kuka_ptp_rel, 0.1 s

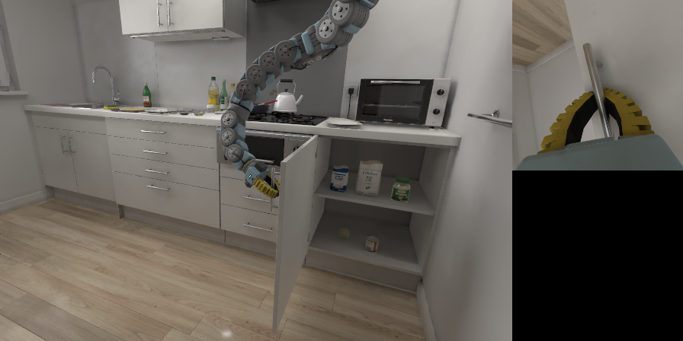R joints 52 -21 20 12 18 24 27, -143 -87 568, 60 -62 -51, 73 69 2, 0. Torso joints 491. Base. Camera -339 -959 920, 13 95 -29, 99 -13 2

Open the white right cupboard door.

PTP_REL {A1 -0.18, A2 0.05, A3 -0.10, A4 -0.12, A5 -0.07, A6 0.13, A7 0.23}
GRIP(0.2)
